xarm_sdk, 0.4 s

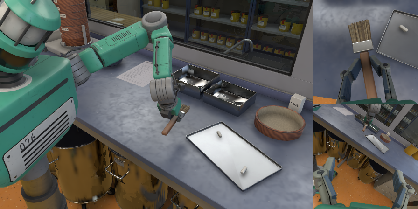R 363 -235 235, 16 91 -37, 97 -7 25, 116. L 403 359 116, 7 52 -85, 99 -12 0, 22. Base. Camera 621 -475 736, -28 79 -54, 95 32 -1
right.set_servo_cartesian([363.3, -234.6, 235.2, 146.2, -63.3, 117.0])
right.set_gripper_position(850)
left.set_servo_cartesian([402.6, 359.5, 115.5, 179.9, -31.3, 82.9])
left.set_gripper_position(160)
base.move(0.0, 0.0, 0.0)

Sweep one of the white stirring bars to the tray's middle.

right.set_servo_cartesian([364.0, -237.2, 234.4, 146.1, -63.3, 117.1])
left.set_servo_cartesian([403.2, 357.2, 116.3, 179.9, -31.5, 82.9])
left.set_gripper_position(3)
base.move(-0.1, -0.5, 0.0)
